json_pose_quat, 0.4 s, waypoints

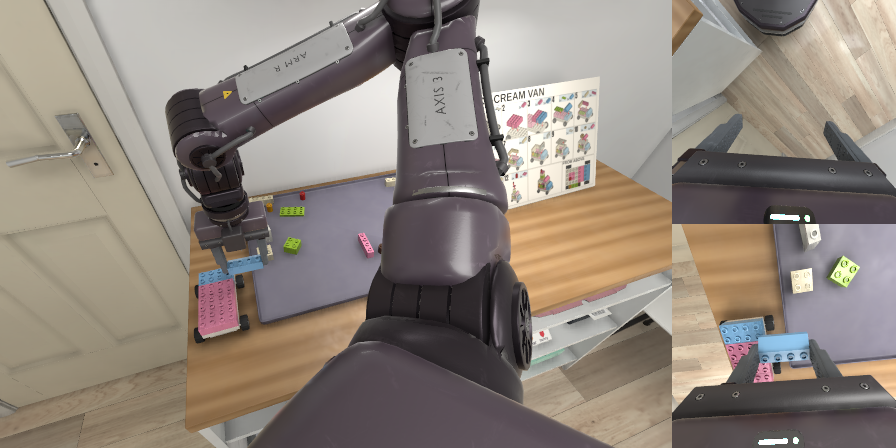R 417 -333 93, -1 0 -100, -73 -68 1, 63. L 504 90 139, 0 0 -100, 0 100 0, 110. Base. Head -63 43. Camera 93 -75 545, 33 -65 -69, -89 -45 0
{"right": {"position": [0.417, -0.333, 0.093], "rotation": [0.003, 0.917, -0.398, -0.002], "gripper": 0.063}, "left": {"position": [0.504, 0.090, 0.139], "rotation": [0.001, 0.000, -1.000, -0.001], "gripper": 0.110}, "base": [0.000, 0.000, 0.000], "head": [-1.098, 0.752]}

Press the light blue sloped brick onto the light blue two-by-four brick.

{"right": {"position": [0.469, -0.298, 0.083], "rotation": [-0.001, 0.923, -0.386, 0.000], "gripper": 0.053}, "left": {"position": [0.504, 0.090, 0.140], "rotation": [0.000, 0.000, -1.000, 0.000]}}
